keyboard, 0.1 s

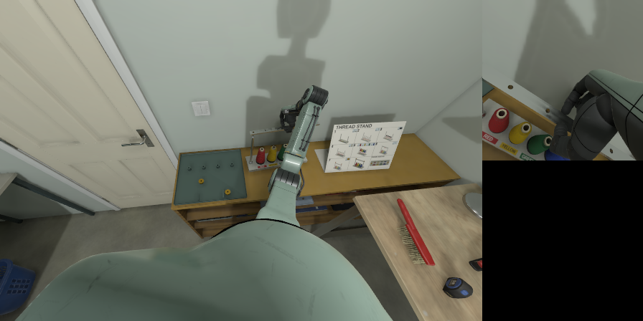R 229 581 635, -1 100 -10, -19 9 98, 9, tips 23 36 129, 24 73 131, 8 54 76, -13 52 68. Base. Head 24 54. Camera 865, 0 81 59, 100 0 0

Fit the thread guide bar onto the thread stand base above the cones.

> a1 f3 s1 x9
